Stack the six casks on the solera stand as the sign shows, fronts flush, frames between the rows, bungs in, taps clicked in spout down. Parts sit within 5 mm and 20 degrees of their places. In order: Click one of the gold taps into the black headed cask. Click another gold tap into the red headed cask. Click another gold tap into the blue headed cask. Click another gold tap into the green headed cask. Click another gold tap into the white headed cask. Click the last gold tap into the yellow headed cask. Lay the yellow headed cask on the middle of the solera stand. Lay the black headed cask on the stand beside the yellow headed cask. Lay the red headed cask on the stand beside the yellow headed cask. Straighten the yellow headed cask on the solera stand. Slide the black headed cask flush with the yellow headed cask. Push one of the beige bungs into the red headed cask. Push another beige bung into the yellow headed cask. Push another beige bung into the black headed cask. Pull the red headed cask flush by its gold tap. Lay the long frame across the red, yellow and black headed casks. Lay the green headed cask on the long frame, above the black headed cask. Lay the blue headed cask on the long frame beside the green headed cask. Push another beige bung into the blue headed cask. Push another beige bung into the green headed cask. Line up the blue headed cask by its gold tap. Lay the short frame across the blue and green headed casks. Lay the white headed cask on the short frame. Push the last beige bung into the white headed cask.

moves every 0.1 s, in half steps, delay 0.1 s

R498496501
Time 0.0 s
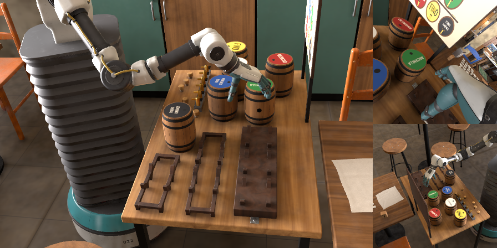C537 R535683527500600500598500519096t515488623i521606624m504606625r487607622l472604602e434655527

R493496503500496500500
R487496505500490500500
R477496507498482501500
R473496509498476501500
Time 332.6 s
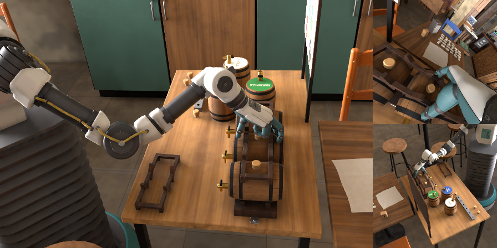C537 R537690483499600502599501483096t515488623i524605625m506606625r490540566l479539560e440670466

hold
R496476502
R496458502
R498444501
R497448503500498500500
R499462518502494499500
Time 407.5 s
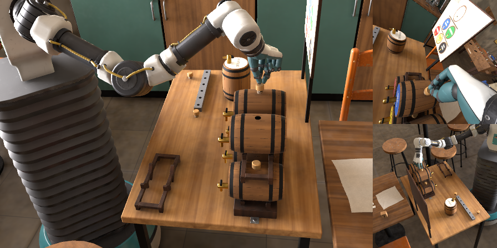C537 R541652500500600500568500573000t515543624i524550625m506551624r490540563l479540557e453635487

R496506500t501502499r500500497l500500498
R494510500r500501498
R496512500
R496516502
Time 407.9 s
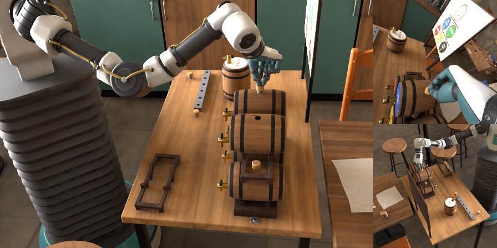C537 R540654500501600500568500573000t515542624i523550625m506551625r491541560l479540555e452635486

R496524502t501506498i499497499m500498499r499501500
R499530503t501512496i499494498m500496498l500501500
R499536503t502516494i498493497m499495497r499501498l500501498
R501536502
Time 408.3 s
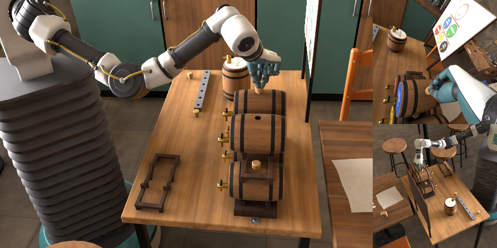C537 R540656500501600500568499573000t515542624i523549625m506550624r490541560l479540555e452636486

R498532501r500501497
R499530503500500504500l500501498
hold
hold
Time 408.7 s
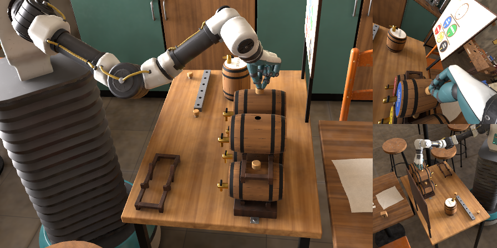C537 R540656500502600500568499573000t514544623i523549625m505550624r490542557l478541552e451637486

R499508503
R499486503t503513495i499494498r500501499
R498466505t502505498i500501500m501502500r500500501l501499501
R495450509498504501500t501489501i501513501m501513501r500500504l501498505
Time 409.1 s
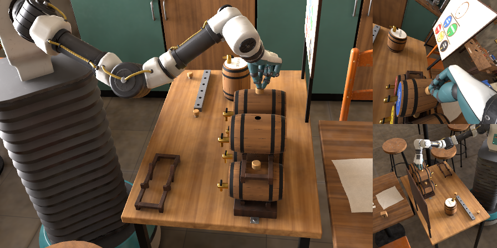C537 R541655500500600500568500573000t515544623i524550625m505551624r490543557l478542552e452635486

R485458517497512499500t500479501i502519501m501521501r500498508l501498507
R478472526497518499500t500478501i500519500m500519501r500499504l500499504
R475488528496520500500r500500502l500500502
R480492524496518502500t500494500i499506499r500500502l500500502
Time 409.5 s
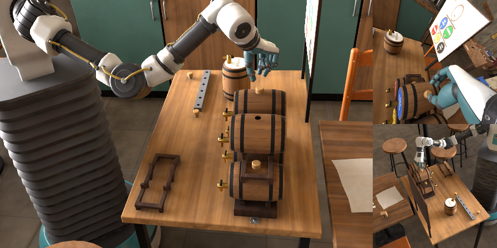C537 R538649504500600498575501566033t515523624i524570626m506572625r490541563l478540557e451637485

R487496516498512501500
Ri500501500
Rr500499501
Rr500499501
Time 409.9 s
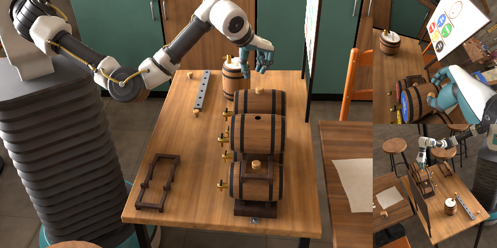C537 R537649505499600497578502562036t515521624i524572625m506573625r490541565l478539559e450639485

hold
B501503505
B502512519
B504523537
B506533552
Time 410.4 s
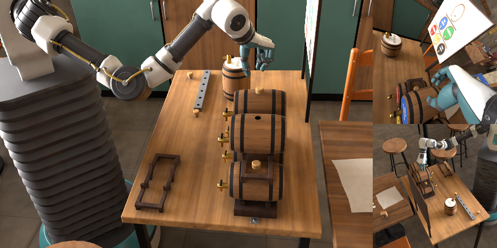C537 R538650513499600498576502565036t515521624i524572625m506573625r490540566l478539559e451639488

B507537559
R497496508 B506536556
B505528545
B503516526
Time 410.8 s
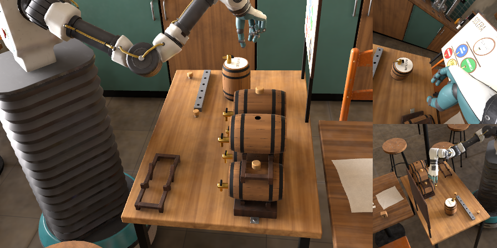C537 R537649563500600496564503577036t515521624i524572625m506573625r490540566l478539559e457639523

hold
hold
hold
hold
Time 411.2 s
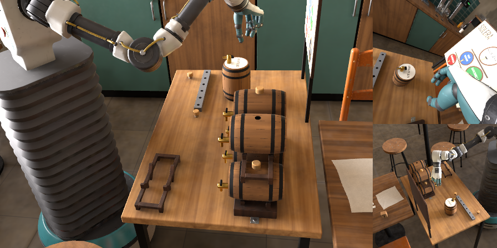C537 R538650563500600497563502578036t515521624i524572625m506573625r490540566l478539559e458638525

hold
hold
hold
hold
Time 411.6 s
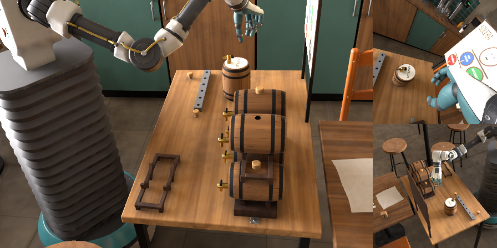C537 R537649566500600497563502578036t515521624i524572625m506573625r490540566l478539559e458639526

hold
R486514504498510501500
R472532510496520502500
R456552514494532500500
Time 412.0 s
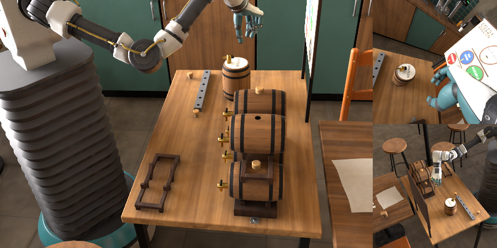C537 R536651565499600497565503576036t515521624i524572625m506573625r490540566l478539559e457639525

R449562513494538500500
R442570511494540500500
R438572508496542500500
R437574505497542499500
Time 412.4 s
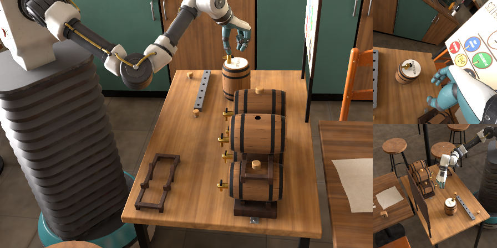C537 R527664567498600493582506557036t515521624i524572625m506573625r490540566l478539559e449648518

R434574504499542498500
R431574501499542498500
R430574499501542497500
R429576495503542497500
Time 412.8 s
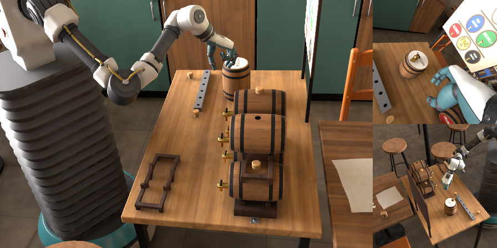C537 R515678567497600493595505532036t515521624i524572625m506573625r490540566l478539559e438658514

R425578492505542496500
R424578489505542496500
R424576489505540496500
R428574489506538498500
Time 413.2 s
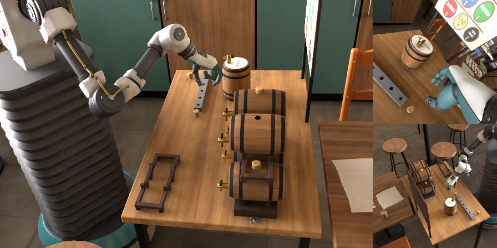C537 R499696565499600498600501501036t515521624i524572625m506573625r490540566l478539559e418672514

R435568490506534498500
R456564493504524498500
R478554498
R496534500
